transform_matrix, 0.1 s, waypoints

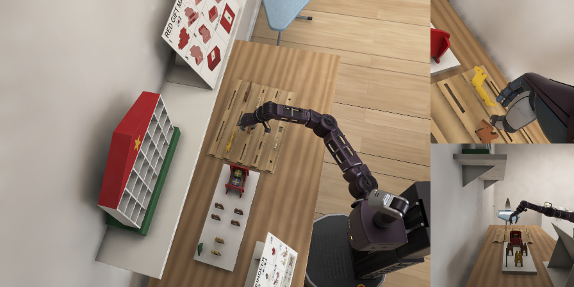R 538 -503 164, -1 -7 -100, 100 -7 0, 23, tips 12 21 104, 18 57 106, 3 57 105, -10 58 103, -23 59 92. Base. Camera 577 332 1794, 7 -42 -90, -100 1 -8
matrix: 0.068 0.998 -0.008 0.538 0.995 -0.068 -0.072 -0.503 -0.073 -0.003 -0.997 0.164; gripper: 0.023; thumb: 0.012 0.021 0.104; index: 0.018 0.057 0.106; middle: 0.003 0.057 0.105; ring: -0.010 0.058 0.103; little: -0.023 0.059 0.092
base: 0.000 0.000 0.000

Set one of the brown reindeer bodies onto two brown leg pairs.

matrix: 0.175 0.985 -0.010 0.528 0.984 -0.175 -0.043 -0.538 -0.044 -0.002 -0.999 0.157; gripper: 0.022; ring: -0.010 0.059 0.103; little: -0.023 0.060 0.092
